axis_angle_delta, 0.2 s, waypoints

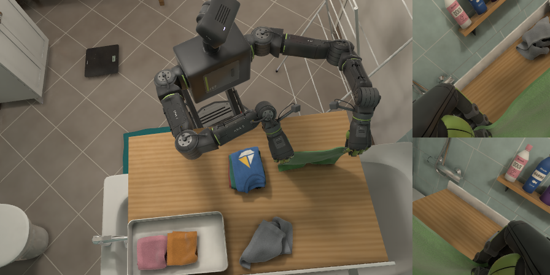R 523 80 1057, 15 20 -97, 98 -15 13, 0, tips 15 43 123, 22 52 126, 4 40 122, -12 47 122, -27 49 109. L 597 287 1054, 6 -7 -100, -87 48 -9, 0, tips 14 -41 125, 22 -53 126, 4 -50 126, -13 -47 122, -28 -49 109. Base. Camera 805 -252 2248, -38 6 -92, 41 90 -11

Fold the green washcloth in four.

right position: 2.1 -0.8 -1.1; rotation: -0.16 -0.99 0.04 1.3; thumb: 0.5 3.4 -2.0; index: -0.3 -2.4 -1.2; middle: 0.0 -0.4 -0.3; ring: 0.0 0.0 0.0; little: -0.1 0.0 0.0
left position: 2.2 -0.8 -1.1; rotation: -0.39 -0.92 0.02 1.3; thumb: 0.6 -4.1 -2.3; index: -0.4 2.6 -1.2; middle: 0.1 1.2 -0.6; ring: 0.0 0.0 0.0; little: 0.0 0.0 0.0
